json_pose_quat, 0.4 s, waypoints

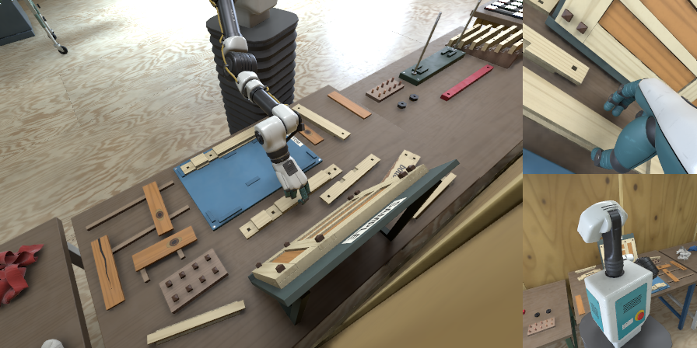R 584 -522 862, 0 0 -100, 97 -24 0, 54, tips 15 12 124, 24 81 126, 7 81 125, -10 40 66, -21 39 60. Base. Camera 831 -923 1560, -43 44 -79, 77 64 -6
{"arm": {"position": [0.584, -0.522, 0.862], "rotation": [0.001, -0.787, -0.617, 0.000], "gripper": 0.054, "thumb": [0.015, 0.012, 0.124], "index": [0.024, 0.081, 0.126], "middle": [0.007, 0.081, 0.125], "ring": [-0.010, 0.040, 0.066], "little": [-0.021, 0.039, 0.060]}, "base": [0.000, 0.000, 0.000]}

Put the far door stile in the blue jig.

{"arm": {"position": [0.585, -0.522, 0.839], "rotation": [0.000, -0.788, -0.616, 0.000], "gripper": 0.053, "index": [0.024, 0.082, 0.126], "middle": [0.007, 0.082, 0.125], "little": [-0.021, 0.039, 0.059]}}
